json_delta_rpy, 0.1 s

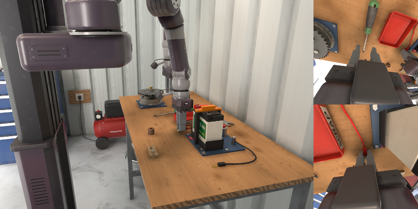R 358 50 27, -1 -10 -100, 2 -99 10, 11. L 376 265 124, 0 0 -100, 8 -100 0, 34. Base. Camera 63 -733 395, 23 92 -31, 97 -24 -1

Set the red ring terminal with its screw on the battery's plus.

{"right": {"position": {"x": -0.3, "y": -0.5, "z": 15.3}, "grip": 0.08}}
